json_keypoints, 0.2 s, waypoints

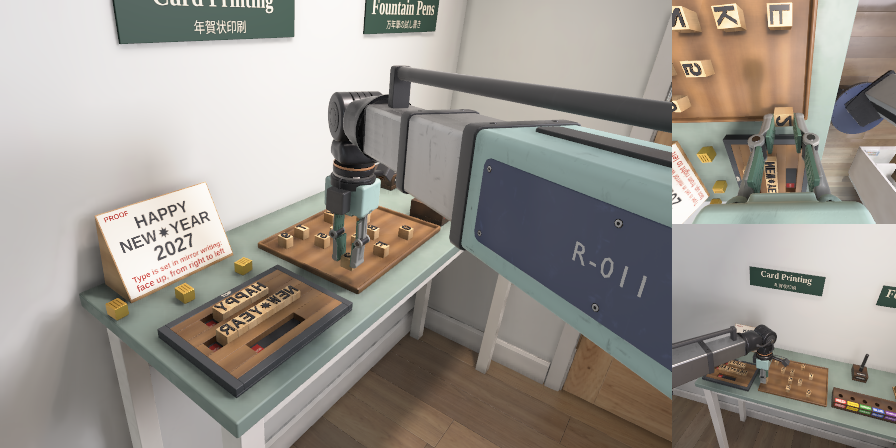R 182 -637 56, 0 0 -100, -73 68 0, 23. Base. Camera 294 6 434, -12 -89 -44, -99 11 5
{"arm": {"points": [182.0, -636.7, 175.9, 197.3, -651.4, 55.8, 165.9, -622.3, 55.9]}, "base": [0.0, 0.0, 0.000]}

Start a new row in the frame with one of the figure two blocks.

{"arm": {"points": [216.7, -591.2, 190.9, 224.4, -598.9, 70.9, 210.0, -585.0, 70.8]}, "base": [0.1, -0.1, 0.000]}
